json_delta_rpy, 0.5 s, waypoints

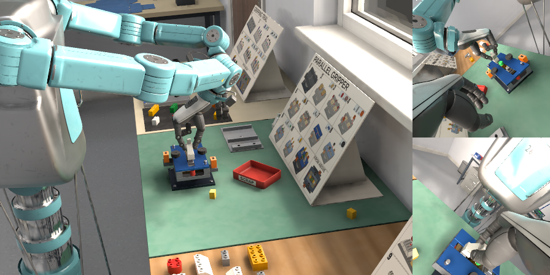R 422 2 117, -3 -1 -100, -100 2 3, 4, tips 15 32 124, 16 57 125, 6 45 63. L 537 160 132, 0 0 -100, 0 100 0, 20, tips 15 -29 124, 24 -64 126, 6 -65 125. Base. Camera 305 -1354 773, 11 90 -42, 99 -15 -6

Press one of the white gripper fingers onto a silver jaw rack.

{"right": {"position": {"x": -0.2, "y": 0.3, "z": -6.5}, "rotation": {"roll": 0.0, "pitch": -0.1, "yaw": 0.0}, "grip": 0.00, "thumb": {"thumb_x": 3.0, "thumb_y": 24.0, "thumb_z": -9.0}, "index": {"index_x": 4.0, "index_y": -23.0, "index_z": -10.0}, "middle": {"middle_x": 0.0, "middle_y": 0.0, "middle_z": 1.0}}, "left": {"position": {"x": -0.1, "y": 0.1, "z": 0.3}, "grip": 0.22, "thumb": {"thumb_x": 0.1, "thumb_y": -0.1, "thumb_z": 0.0}, "index": {"index_x": -0.1, "index_y": 0.2, "index_z": -0.1}, "middle": {"middle_x": 0.0, "middle_y": -0.4, "middle_z": 0.1}}}
